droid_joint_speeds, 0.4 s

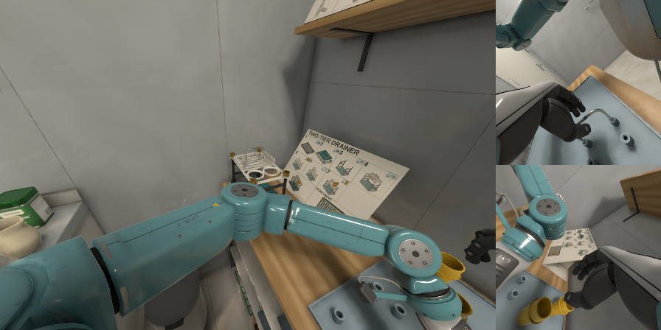R joints 120 69 -96 129 69 -48 28, 520 -197 232, 34 4 -94, 71 64 28, 36, tips 15 21 124, 24 72 125, 6 72 126. L joints 90 -2 -88 76 116 -57 -56, 385 -180 83, -11 -17 -98, 53 82 -21, 24, tips 15 -28 124, 24 -66 125, 7 -67 125. Torso joints 208. Base. Head 34 29. Camera 187 50 507, 73 48 -49, 55 -83 0

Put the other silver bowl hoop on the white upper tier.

[0.00, 0.00, 0.00, 0.00, 0.00, 0.00, 0.00, 0.63, 0.000, 0.000, 0.000, 0.000, 0.000, 0.000, 0.000, 0.000, 0.000, -0.01, 0.00, 0.00, 0.00, 0.00, 0.00, 0.00, 0.84, 0.000, -0.011, 0.000, 0.000, 0.011, 0.000, 0.000, 0.013, 0.000, 0.000, 0.000, 0.000, 0.000, 0.00, 0.00]
